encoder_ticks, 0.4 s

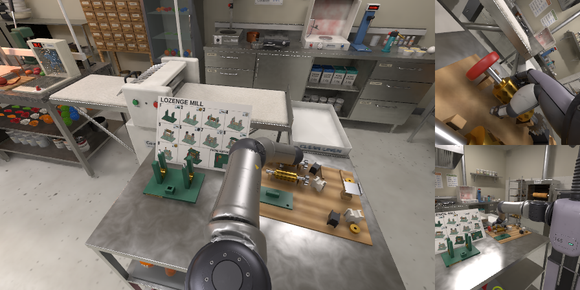R joints 87 85 -47 56 125 -32 -84, -85 -768 29, -1 -17 -98, -9 -98 17, 56, tips 13 5 105, 17 74 105, 4 75 105, -10 75 102. Torso joints 781. Base. Head -78 40. Camera 66 -87 664, 16 -75 -64, -98 -21 0
3040,3020,1516,2685,3470,1680,1087,56,13,5,105,17,74,105,4,75,105,-10,75,102,781,0,0,2048,1162,2504

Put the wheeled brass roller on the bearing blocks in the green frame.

3041,3020,1516,2686,3469,1684,1090,36,13,16,105,17,62,105,3,63,105,-10,63,102,781,0,0,2048,1162,2504
